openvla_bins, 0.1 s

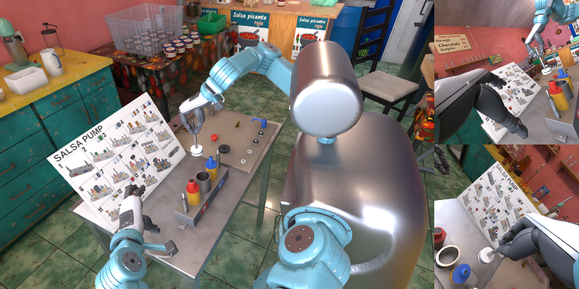R -77 -48 845, 3 77 64, -97 -12 19, 0, tips 16 38 124, 21 51 125, 4 54 125. L -180 169 676, 11 19 98, 42 88 -21, 96, tips 15 12 123, 21 -106 124, 4 -106 125. Base. Camera 730, -3 -77 -63

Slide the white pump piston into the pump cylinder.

133 138 114 128 128 128 0 128 128 128 128 128 128 128 128 128 128 128 128 128 128 128 255 128 128 128 128 128 128 128 128 128 128 128 128
